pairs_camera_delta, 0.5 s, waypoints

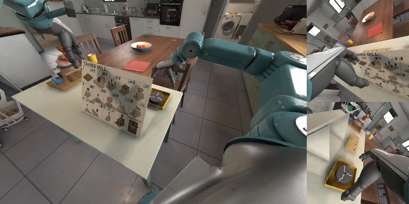R 49 -111 549, -1 69 72, -77 -46 43, 96, tips 17 -20 118, 21 113 120, 4 113 122. L -285 -158 381, 0 70 72, 35 67 -66, 67, tips 15 -6 125, 21 -87 125, 4 -87 125. Base. Camera 494, 0 -70 -71

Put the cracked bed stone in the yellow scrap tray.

R: position x=+6 y=-4 z=-15 rotation rx=-0.7 ry=+0.6 rz=-0.6 thumb thumb_x=-2 thumb_y=+1 thumb_z=+0 index index_x=+0 index_y=+0 index_z=+0 middle middle_x=+0 middle_y=+0 middle_z=+0 | L: position x=+0 y=+0 z=+0 grip=+1 thumb thumb_x=+0 thumb_y=+1 thumb_z=+0 index index_x=+0 index_y=+0 index_z=+0 middle middle_x=+0 middle_y=+0 middle_z=+0 | base forward=+0 left=+0 turn_left=+0.0
